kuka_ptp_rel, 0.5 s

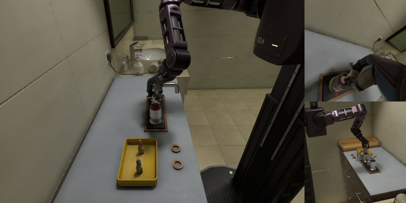R joints 103 12 -138 111 -114 76 -23, 457 -94 972, 0 0 -100, 63 -77 0, 17, tips 13 23 104, 21 52 105, 6 53 105, -9 35 47, -18 35 42. Torso joints 783. Base. Camera 504 477 1321, -5 -84 -54, -100 8 -3

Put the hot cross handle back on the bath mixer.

PTP_REL {A1 -2.36, A2 0.54, A3 0.47, A4 -1.24, A5 -0.15, A6 0.52, A7 5.62}
GRIP(2.3)
